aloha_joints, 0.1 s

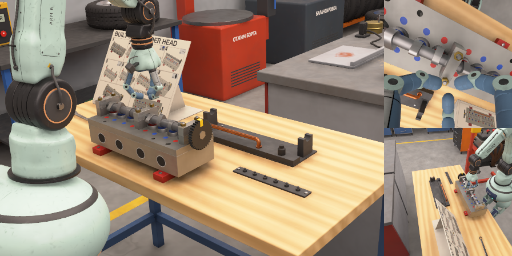R joints 5 0 127 1 45 -77, 331 -26 180, 0 0 -100, 31 95 0, 21, tips 0 -18 132, 16 10 133, -16 10 132. Torso joints 244. Base. Camera -793 -885 655, 78 50 -38, 51 -86 -6
[0.079, -0.008, 2.209, 0.021, 0.777, -1.351, 0.15, 0.000, -0.018, 0.132, 0.016, 0.010, 0.133, -0.016, 0.010, 0.132, 0.244, 0.000, 0.000, 0.000]

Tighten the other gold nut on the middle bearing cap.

[0.081, 0.005, 2.191, 0.022, 0.783, -1.853, 0.15, 0.000, -0.018, 0.133, 0.016, 0.010, 0.133, -0.017, 0.010, 0.133, 0.244, 0.000, 0.000, 0.000]
